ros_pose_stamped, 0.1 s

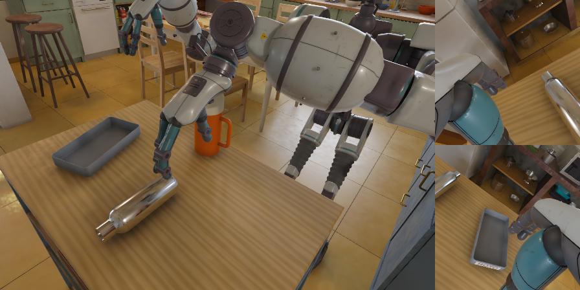R 512 -568 303, 0 0 -100, 100 0 0, 119, tips 21 -14 152, 30 130 154, 6 130 155. L 788 -147 232, 0 0 -100, -100 0 0, 119, tips 22 14 152, 30 -130 154, 6 -130 154. Base. Camera 1117 158 581, -66 -45 -60, -60 80 5
right_pose: {position: {x: 0.5121, y: -0.5679, z: 0.3025}, orientation: {x: -0.707, y: -0.707, z: 0.000, w: 0.001}}
right_gripper: {position: 0.1190}
right_thumb: {thumb_x: 0.0213, thumb_y: -0.0135, thumb_z: 0.1519}
right_index: {index_x: 0.0300, index_y: 0.1296, index_z: 0.1536}
right_middle: {middle_x: 0.0057, middle_y: 0.1303, middle_z: 0.1545}
left_pose: {position: {x: 0.7877, y: -0.1468, z: 0.2318}, orientation: {x: 0.707, y: -0.707, z: -0.001, w: 0.000}}
left_gripper: {position: 0.1190}
left_thumb: {thumb_x: 0.0215, thumb_y: 0.0135, thumb_z: 0.1519}
left_index: {index_x: 0.0299, index_y: -0.1297, index_z: 0.1536}
left_middle: {middle_x: 0.0058, middle_y: -0.1302, middle_z: 0.1545}
base: {forward: 0.0000, left: 0.0000, turn_left: 0.000}

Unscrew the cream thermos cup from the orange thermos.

right_pose: {position: {x: 0.5117, y: -0.5663, z: 0.3038}, orientation: {x: -0.707, y: -0.707, z: 0.000, w: 0.000}}
left_pose: {position: {x: 0.7874, y: -0.1453, z: 0.2325}, orientation: {x: 0.707, y: -0.707, z: 0.000, w: 0.000}}
base: {forward: 0.0035, left: 0.0174, turn_left: -0.052}
